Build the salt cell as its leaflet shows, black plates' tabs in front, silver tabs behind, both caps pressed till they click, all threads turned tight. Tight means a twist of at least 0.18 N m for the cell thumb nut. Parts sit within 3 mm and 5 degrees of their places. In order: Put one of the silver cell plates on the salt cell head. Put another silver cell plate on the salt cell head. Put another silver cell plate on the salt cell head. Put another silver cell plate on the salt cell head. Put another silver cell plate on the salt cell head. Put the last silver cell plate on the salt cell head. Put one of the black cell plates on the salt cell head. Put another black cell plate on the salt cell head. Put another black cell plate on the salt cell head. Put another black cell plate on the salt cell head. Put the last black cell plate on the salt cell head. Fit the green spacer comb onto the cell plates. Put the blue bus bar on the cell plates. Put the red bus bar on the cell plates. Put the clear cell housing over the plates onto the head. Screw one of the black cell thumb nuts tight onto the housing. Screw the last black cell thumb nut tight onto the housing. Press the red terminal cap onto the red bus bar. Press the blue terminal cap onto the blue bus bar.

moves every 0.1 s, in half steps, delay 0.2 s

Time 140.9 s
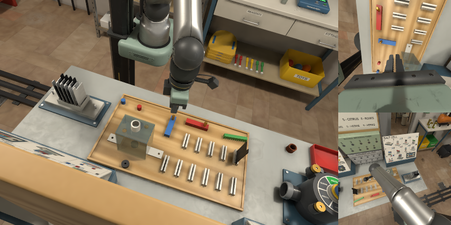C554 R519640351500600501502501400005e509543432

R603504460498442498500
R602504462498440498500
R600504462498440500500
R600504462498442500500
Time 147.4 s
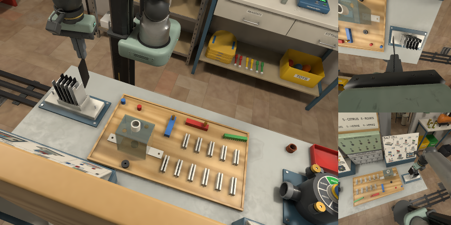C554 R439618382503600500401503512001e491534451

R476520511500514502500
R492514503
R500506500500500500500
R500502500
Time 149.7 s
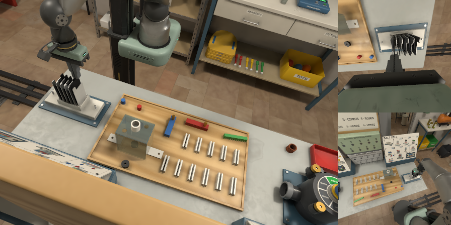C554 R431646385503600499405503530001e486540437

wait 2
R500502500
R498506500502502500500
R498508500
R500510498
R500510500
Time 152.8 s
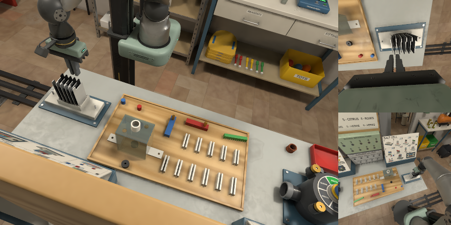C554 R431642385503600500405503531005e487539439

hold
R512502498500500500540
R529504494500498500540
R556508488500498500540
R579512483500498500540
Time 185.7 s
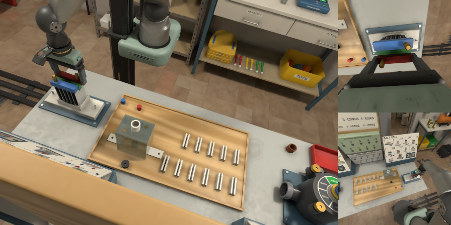C554 R424652387500600500405500531093e483543433

R500498500
R500488500
R500474500
R502458498500502500500
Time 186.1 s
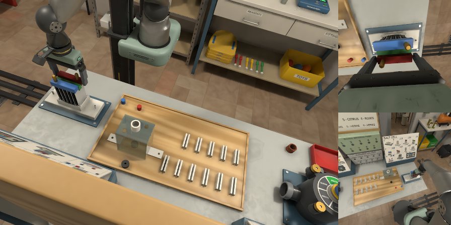C554 R424652387500600500405500531103e483543433

R511446491500508500500
R532444474500522500500
R556448457500540500500
R573460444500552500500
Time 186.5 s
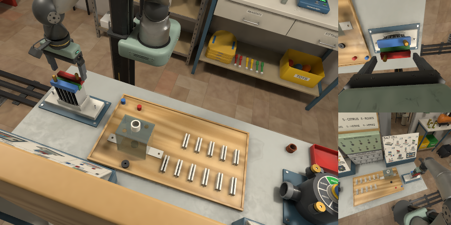C554 R425644386500600500406500533103e485540437

R579474440500556500500
R582484437500558500500
R584490435500560500500
R584494435500560498500
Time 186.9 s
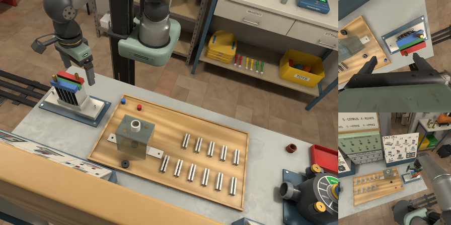C554 R440634375500600500424500565103e494539438

R584498435500560498500e536516473
R582500437500560500500
R579500440500558500500
R579502442498556500500
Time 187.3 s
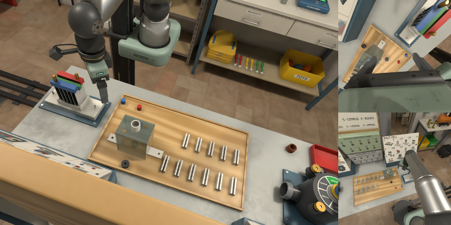C554 R458633360500600500461500592103e503542432

R573506444498552500500
R570510447500550498500
R564514450500546498500
R545518464498532500500
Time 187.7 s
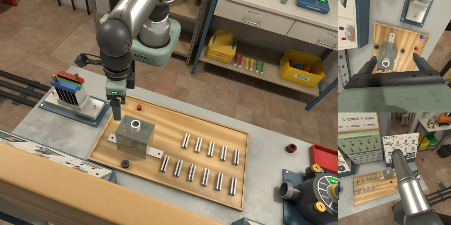C554 R475633347500600500503500600103e512548426

R527522478498520500500
R512516490500510500500
R505508497
hold
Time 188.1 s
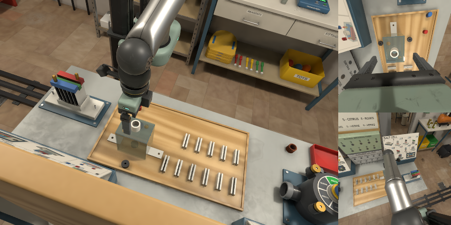C554 R486637339500600500529500596103e518554420

hold
hold
R500512500500500500496
R500524502
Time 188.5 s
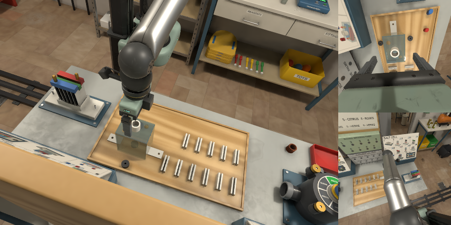C554 R487638339500600500530500595103e519554419

R500534502
R500540502
R500540500
R500538500
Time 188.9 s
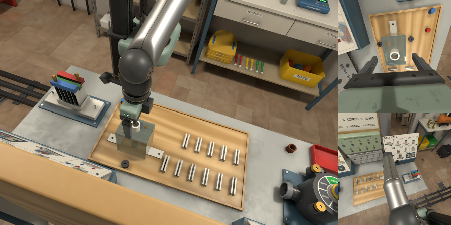C554 R486644339500600500530500595099e519555418

R500538502
R500538500
R500532500
R500524500
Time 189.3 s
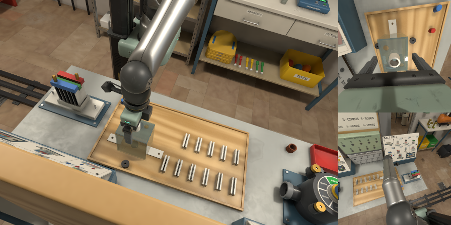C554 R487653339500600500530500595099e520558416

R500514500
hold
hold
hold
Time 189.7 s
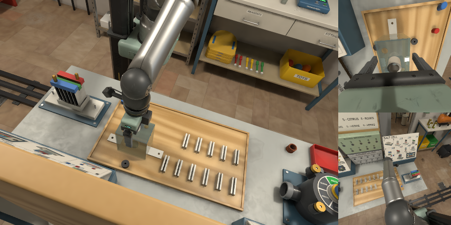C554 R487657339500600500530500595099e520560414

R500500500500500500460
R500500500500500500460
R500500500500500500460
R500500500500500500490
R500494500498500500490
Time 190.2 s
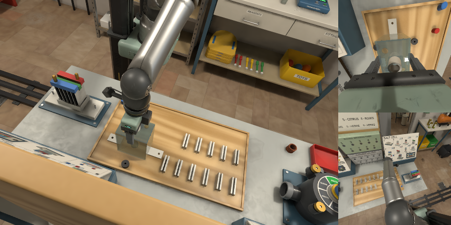C554 R487657339500600500530500595077e520560414

R500482500498500500490
R498458502
R493432505
R482412512
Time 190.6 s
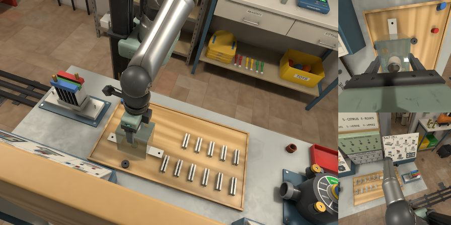C554 R487655339500600500530500595078e520559415

R471406518
R460408527
R449416535
R438426542
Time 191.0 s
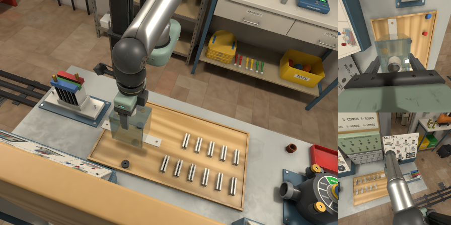C554 R482636342500600499530501595078e517552421

R429438547
R424448550
R422454552
R420460553
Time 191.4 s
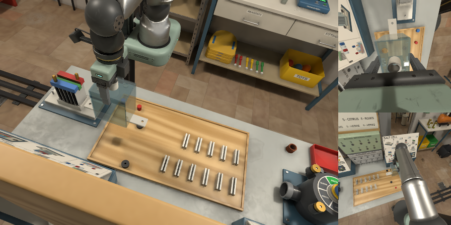C554 R467620352500600499530501595078e511545429

R418464555
R418466555
R420468553
R422474552
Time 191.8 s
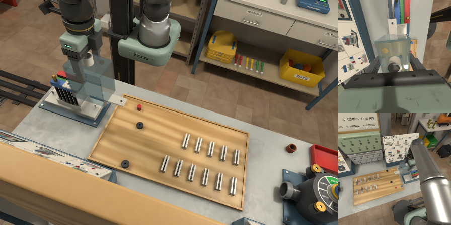C554 R449612364500600499530501595078e503540436

R424480550
R429488549
R431500545
R447512535
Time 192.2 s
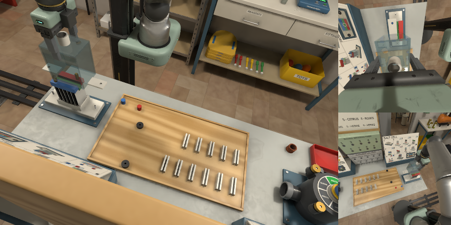C554 R432607376501600499530500595078e497539439

R469524520
R489524509
R495514503
hold
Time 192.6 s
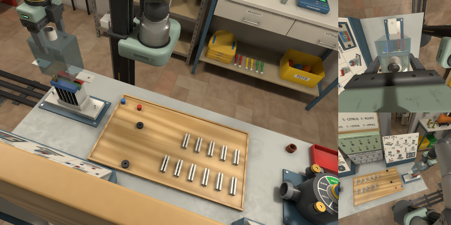C554 R422611382500600499530500595078e493539438

R502500500
hold
hold
hold
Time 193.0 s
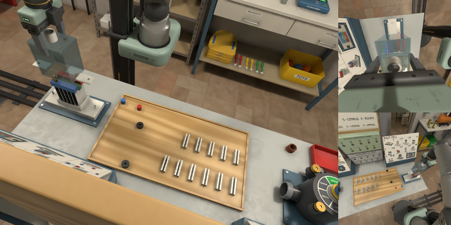C554 R422612382500600499530500595078e492539438

hold
R500508500
R500516500502500500500
R500522500
R500524500
R500526500500502500500
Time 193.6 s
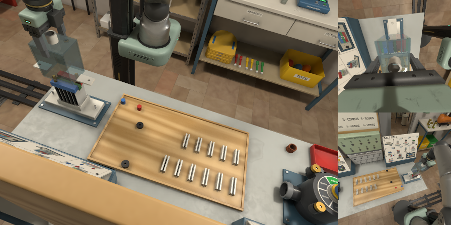C554 R422614382500600500530500595078e492540437

R500524500
R500522500
R500524502
R500526500
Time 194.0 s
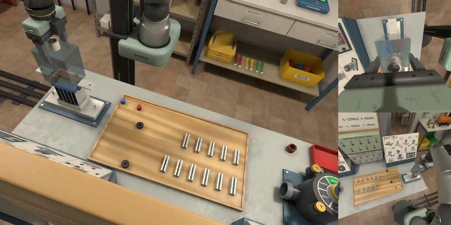C554 R422620382500600500531500595078e492541435

R500526500
R500532500
R500540500
R500544500
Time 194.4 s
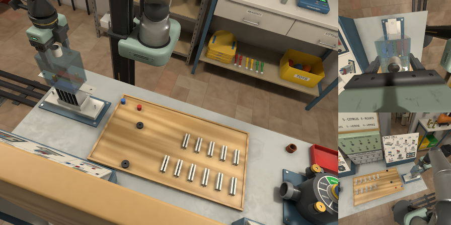C554 R422626382500600500531500595078e492542433

R502542500
R502542500
R500542502
R498534500
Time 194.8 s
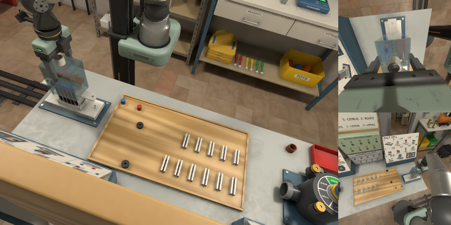C554 R422636382500600500531500595078e492544430

R500524500
R500512500
hold
hold
